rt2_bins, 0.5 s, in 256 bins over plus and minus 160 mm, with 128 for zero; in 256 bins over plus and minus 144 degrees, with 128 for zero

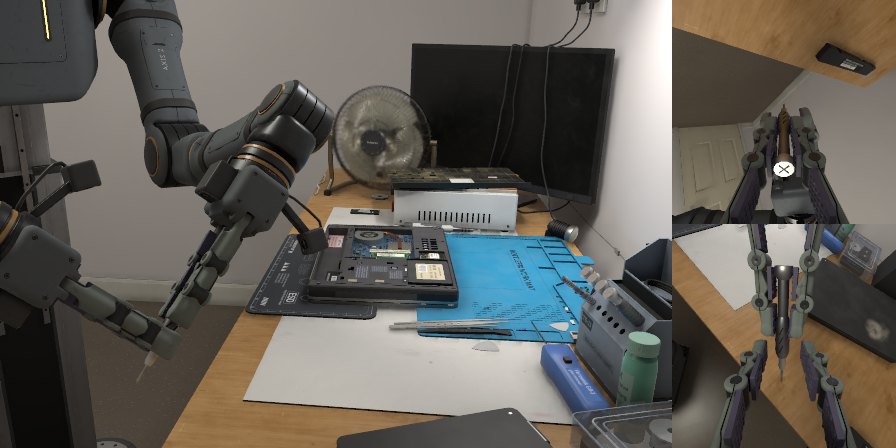R 610 -14 160, 17 71 -68, 97 1 25, 36. L 604 23 176, 18 -71 -68, 94 -9 33, 13. Camera 1118 -200 427, -75 59 -30, 62 78 0

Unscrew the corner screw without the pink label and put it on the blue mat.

0 129 130 127 128 128 128 169 128 129 128 128 128 128 255
